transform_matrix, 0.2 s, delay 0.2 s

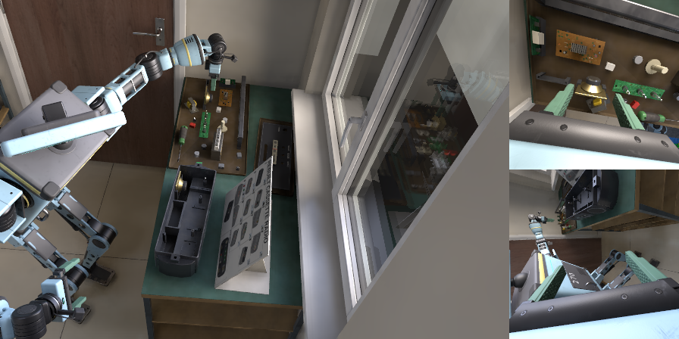R 397 -322 233, -6 85 -53, 36 -47 -80, 110. L 309 804 140, -1 -1 -100, 34 -94 1, 72. Base. Camera 943 -758 1461, -15 65 -75, 92 36 13
right matrix: 0.929 0.365 -0.059 0.397 0.239 -0.471 0.849 -0.322 0.282 -0.803 -0.525 0.233; gripper: 0.110
left matrix: 0.941 0.339 -0.006 0.309 0.339 -0.941 -0.011 0.804 -0.010 0.008 -1.000 0.140; gripper: 0.072
base: 0.000 0.000 0.000

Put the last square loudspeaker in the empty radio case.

right matrix: 0.929 0.365 -0.060 0.397 0.239 -0.471 0.849 -0.322 0.281 -0.803 -0.525 0.233
left matrix: 0.937 0.350 -0.003 0.308 0.350 -0.937 -0.001 0.816 -0.003 0.000 -1.000 0.127
